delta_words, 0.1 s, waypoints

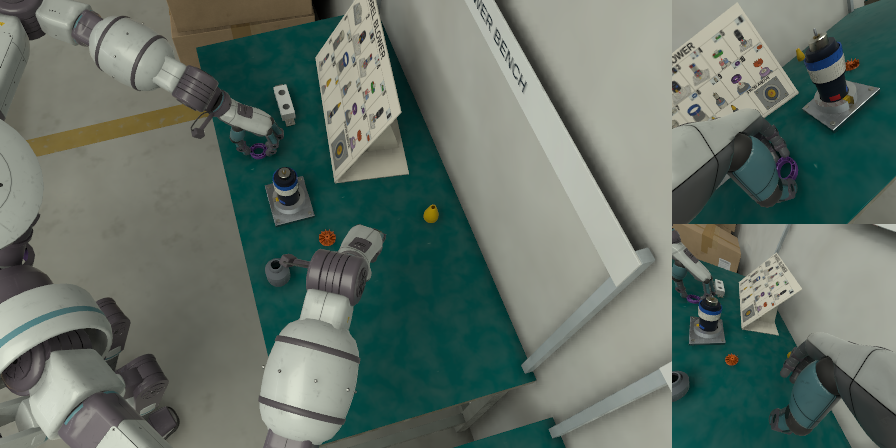R 22 1144 487, 1 100 -1, 47 0 88, 57, tips 21 19 153, 30 96 154, 6 96 155. L -227 1319 901, -1 100 -1, -100 -1 -7, 37, tips 22 -29 153, 30 -86 154, 5 -86 154. Base. Camera 1340, -2 89 46, 100 2 0

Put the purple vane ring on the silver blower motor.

R left 1 open 1t500500500i500500500m500500500 L up 3 cw 1 close 15t500491498i499507499m500504499 B500500500
